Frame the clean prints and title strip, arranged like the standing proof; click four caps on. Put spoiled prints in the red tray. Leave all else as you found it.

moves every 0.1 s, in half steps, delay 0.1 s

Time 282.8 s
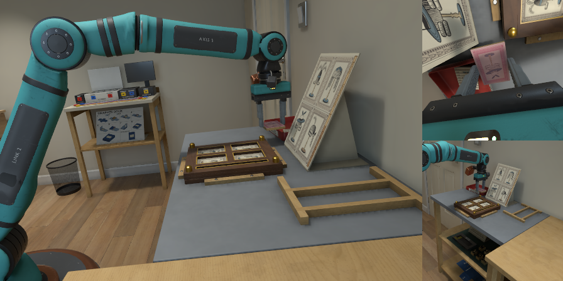C516 R548560477499600500401499489057

R570498637
R566498631
R553502605
R537512574502498500500
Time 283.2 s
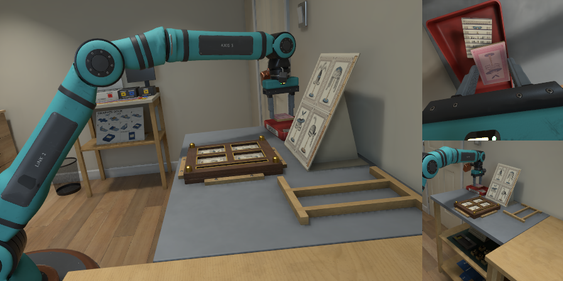C516 R561560501500600500401500488057

R519532540
R508550517
R502552504
R500540500
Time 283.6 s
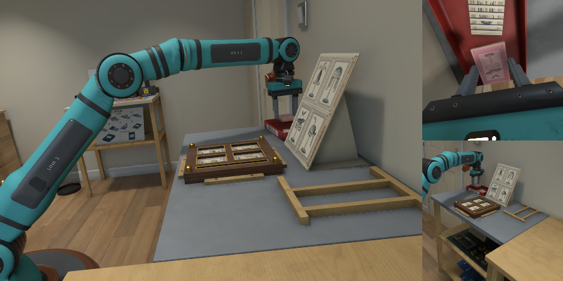C516 R565567508500600500401500487057

R498524498
R498514498
R498506498
R498504498
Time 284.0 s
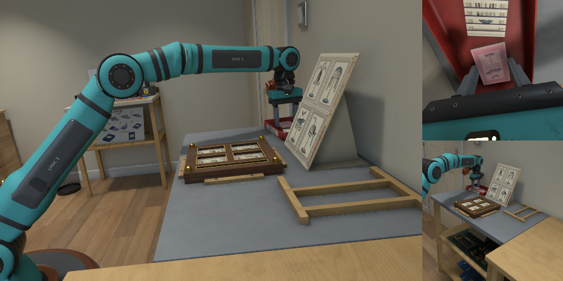C516 R565572509500600500401500487057

hold
hold
R498498498500500500510
R498498498500500500508
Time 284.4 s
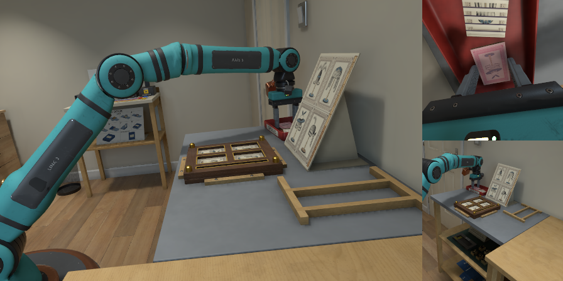C516 R565572509500600500401500487057

hold
hold
R498492498
R498478498
R492456499
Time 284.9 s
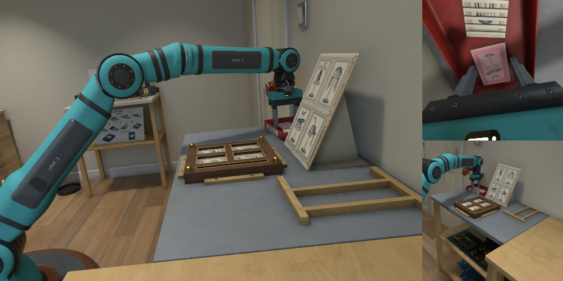C516 R565572508500600500401500487065

R470424498
R443396499
R419378497
R409380497500500500535
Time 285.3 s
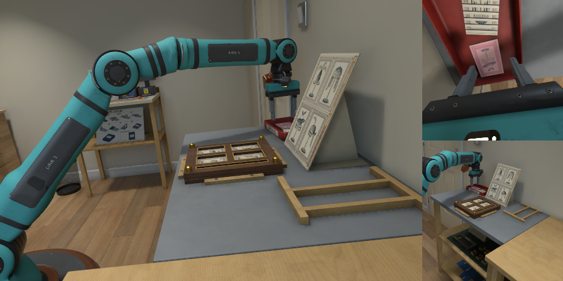C516 R559559508500600500401500487065

R427400497
R453424497
R479456496
hold
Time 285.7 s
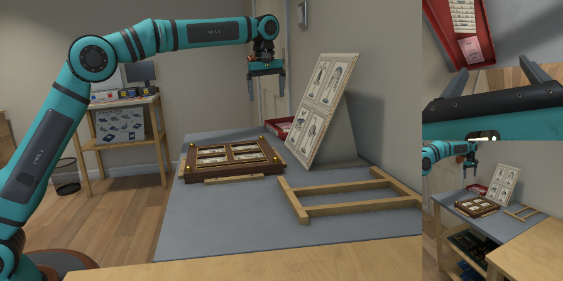C516 R548543508500600500401500487100

hold
hold
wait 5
R498496496
hold
